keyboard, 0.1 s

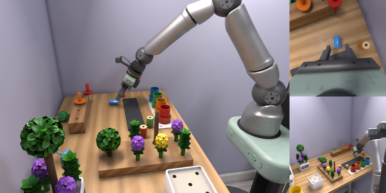R -113 409 875, -52 86 5, 9 0 100, 48. Base. Camera 462, 1 43 90, 100 -1 0

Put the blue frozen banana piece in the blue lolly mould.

> a2 f8
